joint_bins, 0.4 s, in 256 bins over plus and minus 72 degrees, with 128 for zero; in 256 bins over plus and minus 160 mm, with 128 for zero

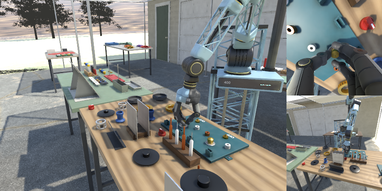R joints -4 35 -36 126 36 26 26, 524 -254 910, 1 -9 -100, 8 -99 9, 19, tips 0 -20 175, 30 1 176, 0 23 178, -30 3 175. Torso joints 533. Base. Camera 1430 -121 1362, -88 -34 -33, -36 93 -3

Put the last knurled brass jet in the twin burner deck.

113 140 107 122 142 146 191 7 128 128 128 128 128 128 128 128 128 128 128 128 128 128 128 128
